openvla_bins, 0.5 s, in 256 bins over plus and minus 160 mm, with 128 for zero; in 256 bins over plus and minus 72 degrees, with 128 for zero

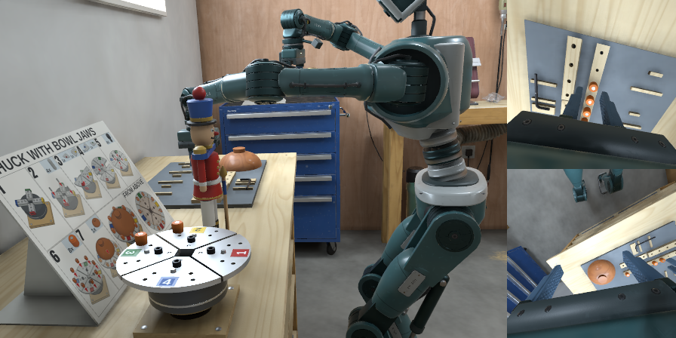R 134 -264 1403, 6 96 26, -37 26 -89, 110. L -147 6 1245, 7 96 26, -99 3 13, 33. Base. Camera 403, -6 -96 -26

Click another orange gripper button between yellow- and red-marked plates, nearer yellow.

128 128 128 128 128 128 255 127 139 134 128 128 129 76 128 128 128
